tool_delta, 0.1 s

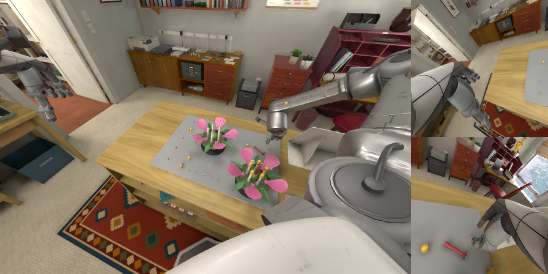R 370 586 521, -3 100 5, 80 0 60, 15, tips 15 29 134, 17 73 135, 7 47 80, -11 44 71. L -398 211 323, 0 100 0, 42 0 -91, 104, tips 9 10 133, 25 -112 135, 6 -113 135, -11 -113 131. Base. Head -25 47. Camera 695, 0 73 68, 100 0 0

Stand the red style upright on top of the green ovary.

R527474523500507503489t500507499i501494499m500500498r500500499 L499498501500500500500 B500500500
